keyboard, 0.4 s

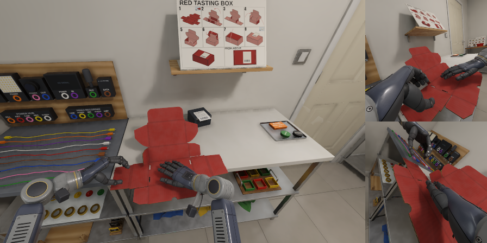R -28 595 352, -25 94 24, -75 -35 57, 29, tips 55 104 75, 27 143 97, 4 153 102, -17 144 98, -40 123 85. L -235 503 347, 67 72 19, -31 50 -81, 43, tips 15 -18 125, 21 -76 125, 4 -76 125, -12 -77 122, -27 -79 109. Base. Head -7 36. Camera 1397, 0 58 81, 100 0 0

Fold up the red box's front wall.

R> d11 r5 w13 i12 q5 l3 x1
